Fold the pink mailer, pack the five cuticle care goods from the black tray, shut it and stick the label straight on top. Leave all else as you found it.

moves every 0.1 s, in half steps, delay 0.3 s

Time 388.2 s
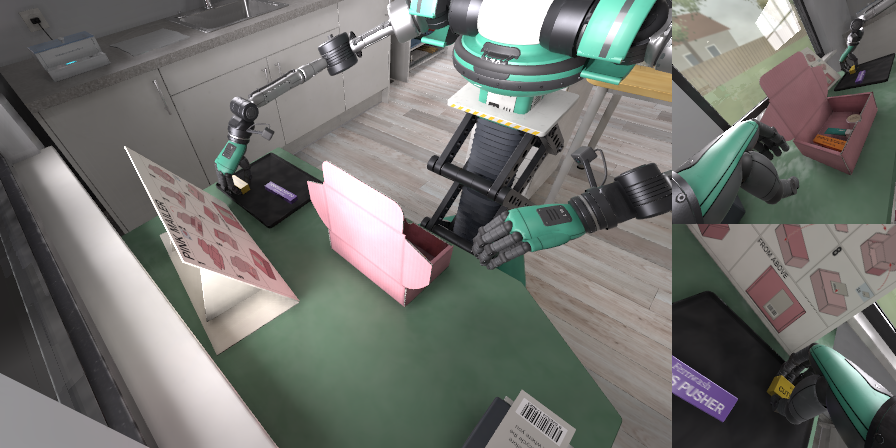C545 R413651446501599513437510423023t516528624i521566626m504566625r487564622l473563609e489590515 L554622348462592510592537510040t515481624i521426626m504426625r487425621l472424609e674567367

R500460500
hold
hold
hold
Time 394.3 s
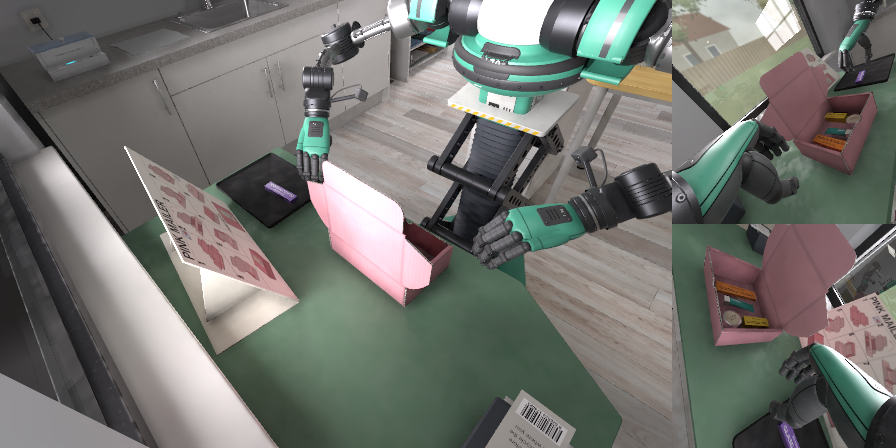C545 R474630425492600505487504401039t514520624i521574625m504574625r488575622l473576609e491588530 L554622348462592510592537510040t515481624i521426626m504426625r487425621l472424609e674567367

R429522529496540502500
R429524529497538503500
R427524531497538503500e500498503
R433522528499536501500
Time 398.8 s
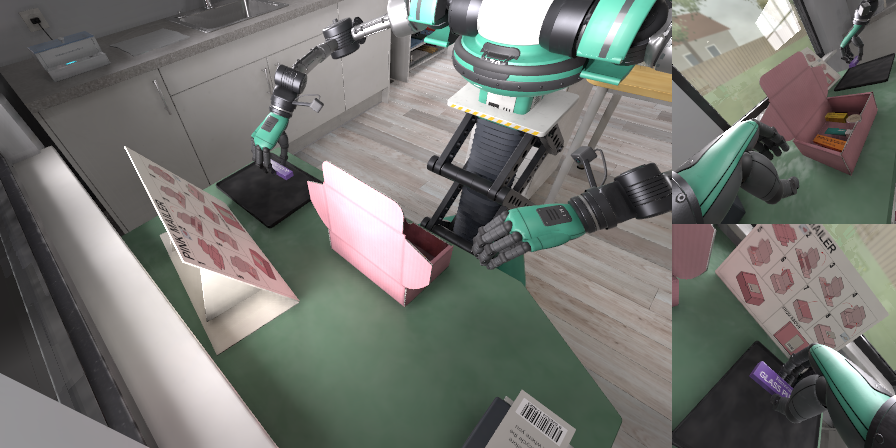C545 R446630437494600504437500422021t516529624i521565625m504564626r488563622l473561609e492586534 L554622348462592510592537510040t515481624i521426626m504426625r487425621l472424609e674567367

R596496459500460497500
R596496459500460497500
R593496456500460500500
R588498448500460500500
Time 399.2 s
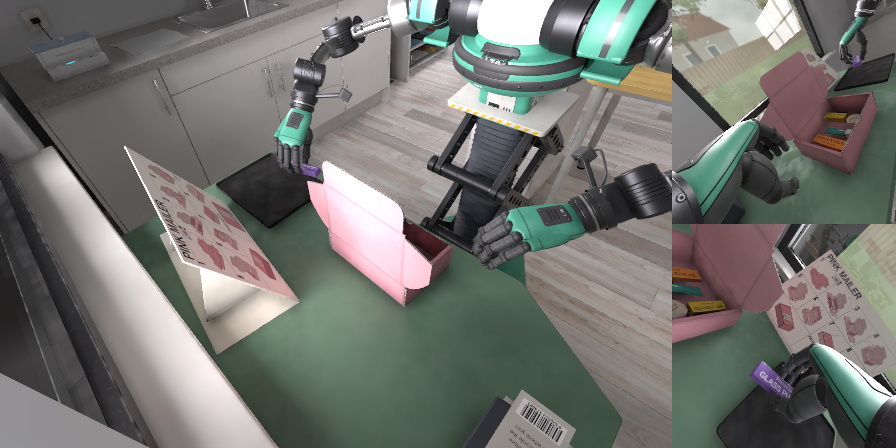C545 R467627428493600503463500407021t516529624i521565625m504564626r488563622l473561609e492587532 L554622348462592510592537510040t515481624i521426626m504426625r487425621l472424609e674567367

R579498440500460500500
R571500430499460499500
R566500424500460497500
R563502419499462499500e500514412
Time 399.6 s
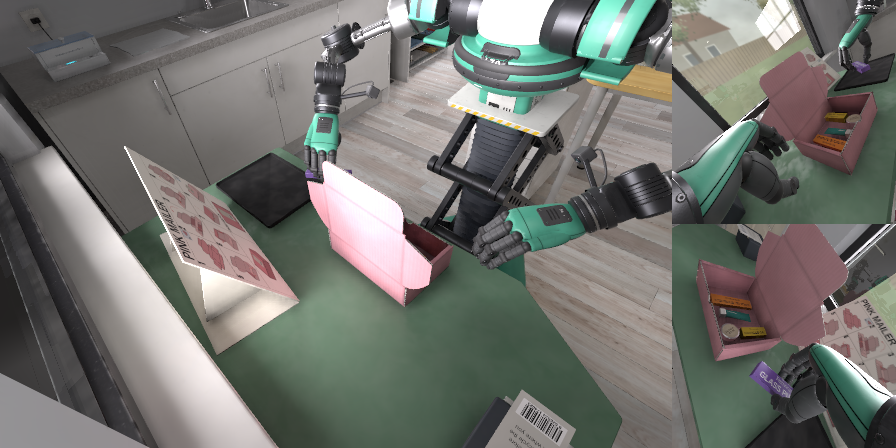C545 R483626419492600501487500401021t516529624i521565625m504564626r488563622l473561609e491590527 L554622348462592510592537510040t515481624i521426626m504426625r487425621l472424609e674567367

R561500417500462500500
R561502417500462500500
R563500419499460499500
R563502419499460499500
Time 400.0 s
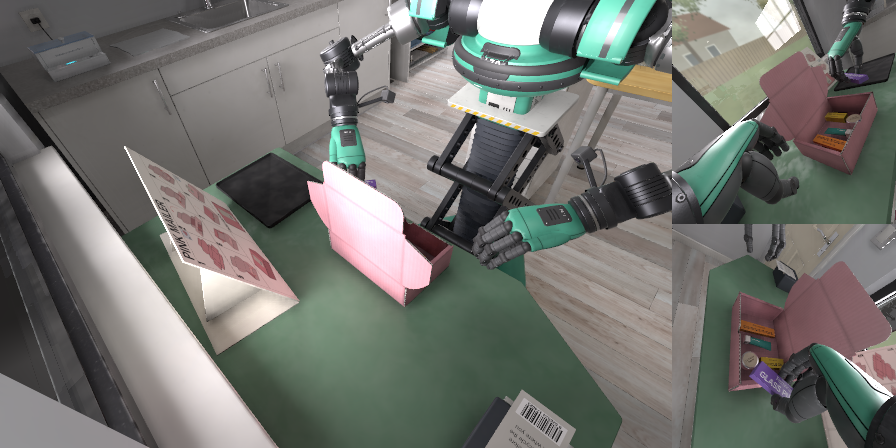C545 R497626404493600499515500401021t516529624i521565625m504564626r488563622l473561609e491594511 L554622348462592510592537510040t515481624i521426626m504426625r487425621l472424609e674567367

R561502417497460500500
R561508417497462500500t498517495i500491498m500493497r500498499
R557518422499464499500
R542546438500472500500
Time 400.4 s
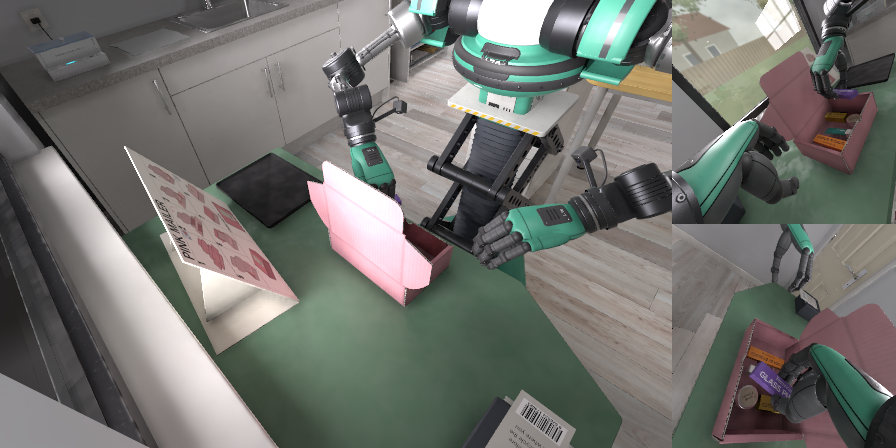C545 R510627387494600498542501409021t516529624i521565625m504564626r488563622l473561609e493595491 L554622348462592510592537510040t515481624i521426626m504426625r487425621l472424609e674567367

R524576457499482501500
R506586479497492500500
R498580493
R496566499
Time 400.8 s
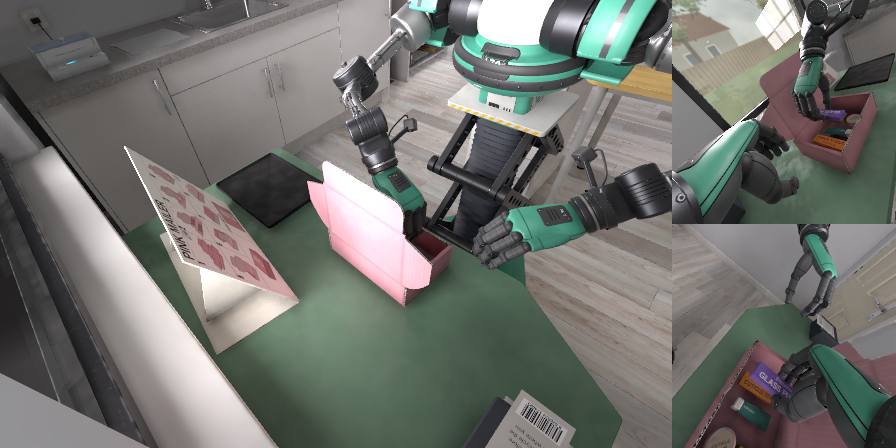C545 R521633370495600497565501424021t515528624i521565626m504564625r487563622l473561609e503596471 L555622348462592510592537510040t515481624i521426626m504426625r487425621l472424609e674567367

R496552499500500500500
R496528499e504502498
hold
R499502501
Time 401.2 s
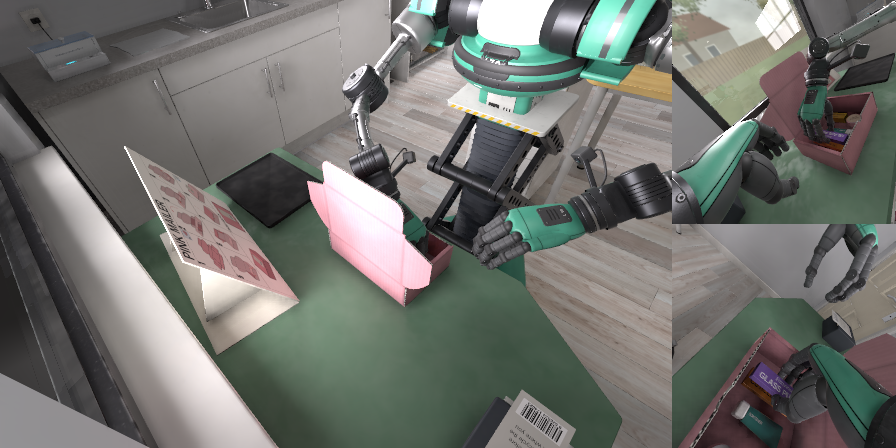C545 R521647368495600495566500425021t515528624i521565626m504564625r487563622l473561609e507600470 L554622348462592510592537510040t515481624i521426626m504426625r487425621l472424609e674567367

hold
Rt499513496i500494498m500495498r500499500 Lt500497500i500504500m500502500r500502500l500502500
Rt500504499i500498499m500498499 Lt500495500i500506500m500505500r500505500l500505500
R499500501t500499500i500501500m500501500r500501500l500501500 Lt500495500i500506500
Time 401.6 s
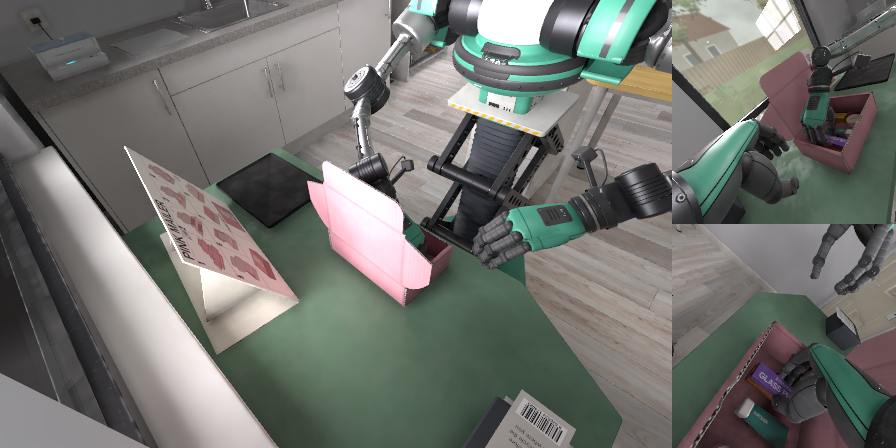C545 R521651368495600495567500425020t515528624i521564626m504564625r487563621l473561609e507600469 L555622348462592510592537510040t515481624i521426626m504426625r487425621l472424609e674567367

Rt500499500i500501500m500501500r500501500l500502500 Lt500496500i500506500m500505500r500505500l500505500
R500494500t500499500i500502500m500502500r500502500l500503500 L497494503t500496500i500506500m500505500r500505500l500505500
R500464500t500498500i500502500m500502500r500503500l500503500 L481470515500494494500t500496500i500506500m500504500r500504500l500505500
R500430500t500495500i500506500m500506500r500507500l500507500 L463444525500486492500t500496500i500506499m500505500r500505500l500506500
R499410504499504499500t500496500i500504500l500510500 L449422534498480490500t500496500i500506499m500505500r500504500l500506500
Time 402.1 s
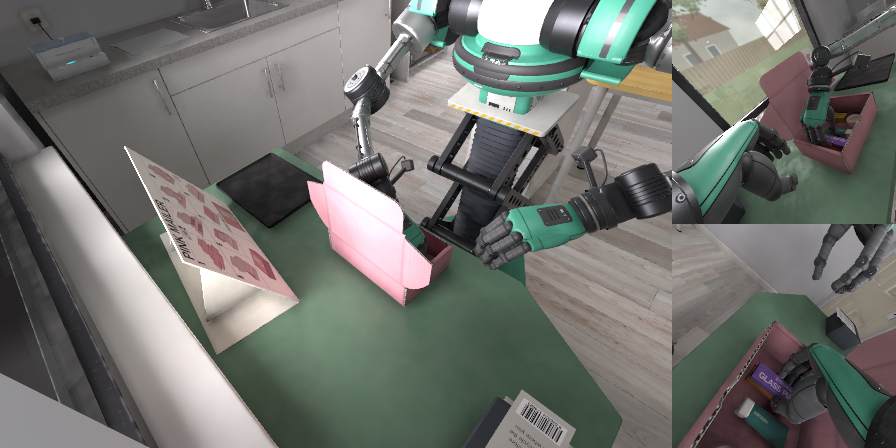C545 R521651368495600495567500425024t515526624i521566626m504565625r487564622l473562609e507600470 L554622348462592510592537511027t515475624i521434626m504432625r487431621l472430609e674567367

R499408510498510496500r500504500 L443414537498478490500t500496500i500506500m500505500r500505500l501506500
R498422517498518493500 L440408537498476487500t500496500m500505500r500505500l501506500
R497450524497526489500 L440406537498474487500t500495500i500505500m500505500r500505500l500506500
R495478531495532485500 L437408537497474489500t500495500i500506500m500505500r500505500l500506500
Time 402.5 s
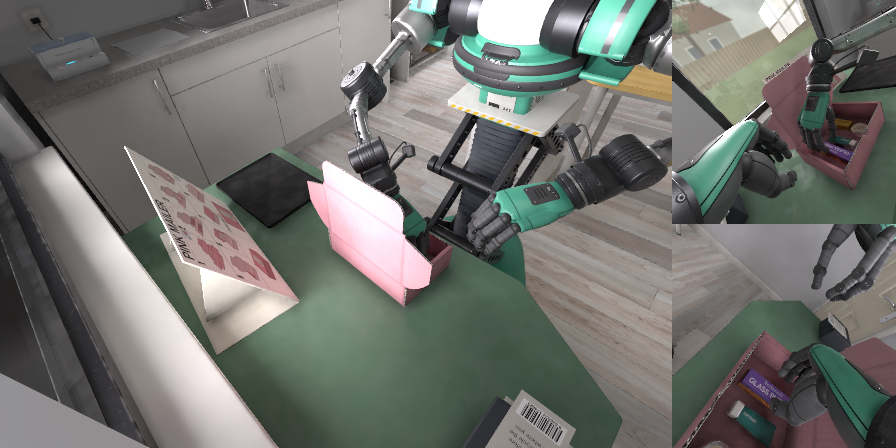C545 R521639368495600495566499425033t515522624i521571626m504570625r487570622l473570609e505597470 L548612352466594507593533517017t515471624i521441625m504437625r487437621l472436609e671569365

R493494534495534485500e478516559 L437416535497476489500t500495500m500505500r500505500l500505500e380512464
R493498534495534485500 L436434527500478489500t500495500m500505500r500505500e379500471
R494502533495534485500 L435458516500482489500t500495500m500504500r500504500
R497504533495534485500 L438480508500484492500t500495500m500503500
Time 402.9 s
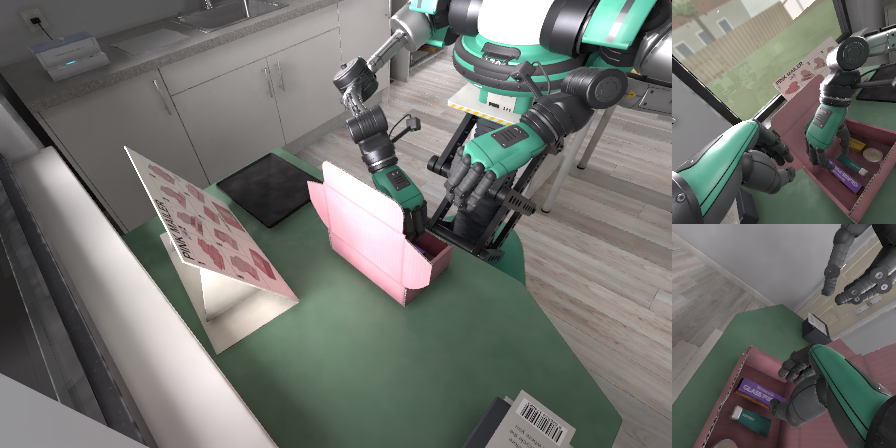C545 R521628372501600493552493415034t515522624i521571626m504571625r487572622l473574609e500597478 L537594360473596501591525533005t515465624i521447626m504444625r487443621l472444610e654575358

R497504533495534485500 L442490500498486493500t500494498i500503498m500502499
R495504534495534485500 L442494498500488494500t502484494i499509496m501504498
R495504534495534485500 L442496498498488496500t501489496i499507498
R495504534495534485500 L442498498497488494500t501497499i500503499m500501500
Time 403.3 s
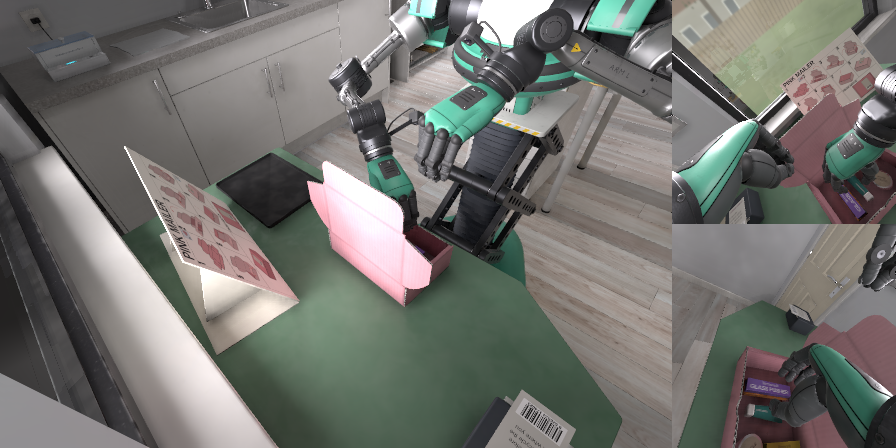C545 R520628380511599487526485405034t515522624i521571626m504571625r487572622l473574609e497602492 L522584364481598497587518546000t515460625i521449626m504449625r487448622l473447609e627575355

R497504533495534485500 L443498496498488493500
R497504533495534485500 L443498496500488494500t500498499i500503499
R497504533494534486500 L442498498498488496500
R495506534494534486500 L455498499498492496500
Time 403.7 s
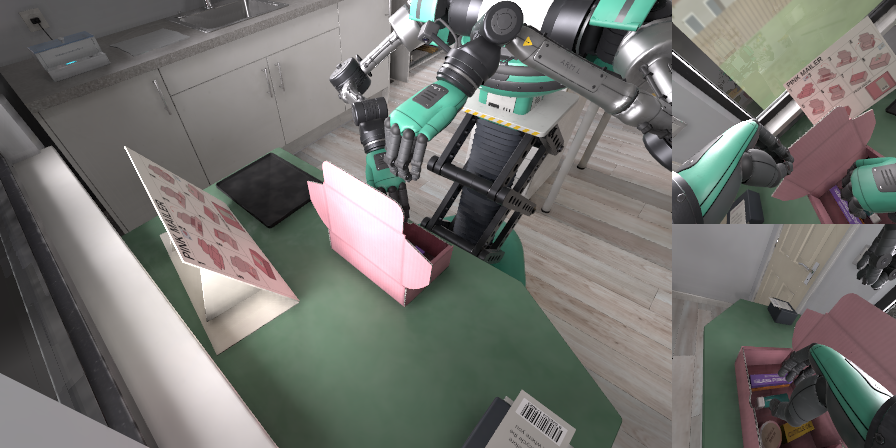C545 R519629386517597481503480402034t515522624i521571626m504571625r487572622l473574609e497605501 L512583363485599494584515552000t515458624i521449626m504450625r487449621l473447609e616574356

R495508534495534485500 L476496499
R498516534495534485500
R500526533497532486500
R502542527497524489500
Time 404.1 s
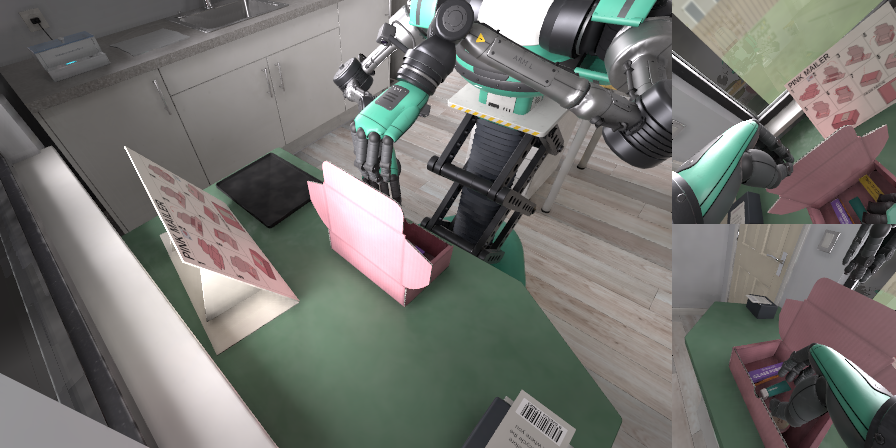C545 R518630392521594472477477405034t515522624i521571626m504571625r487572622l473574609e500609511 L501583363490599493580512559000t515459624i521449626m504451625r487449621l473447609e603571360

R502560516500514494500 Lt501496499i500503499
R505562510
R512550511500500500500
R512530511
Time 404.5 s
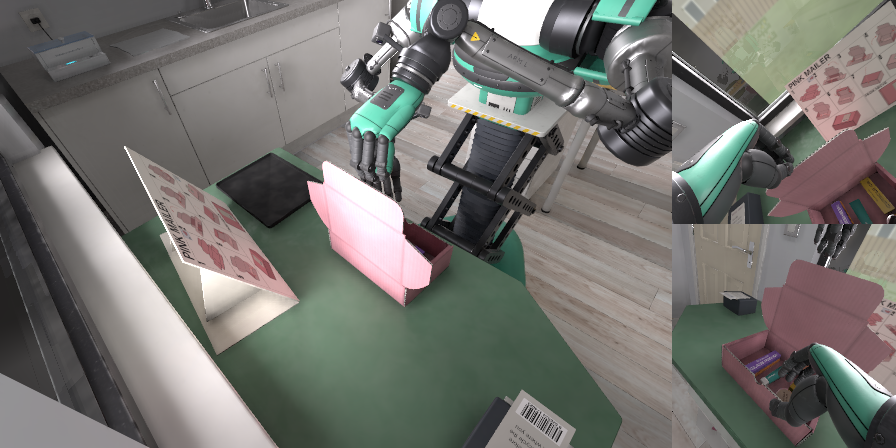C545 R518635398524590464455477414034t515522624i521571626m504571625r487572622l473574609e505614520 L500583362490599493580512559000t515459624i521449626m504451625r487449621l473447609e602571360

R507512507
hold
hold
hold
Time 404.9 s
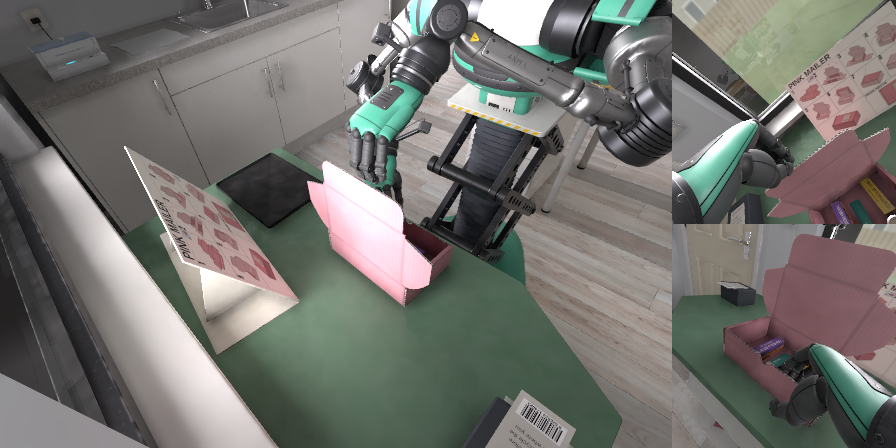C545 R520645400524590463453478415034t515522624i521571626m504571625r487572622l473574609e509617524 L500583363490599493580512559000t515459624i521449626m504451625r487449621l473447609e602571360

L500510500
L500522500
L500528500
R499500499 L501526501
L516520515496498504500
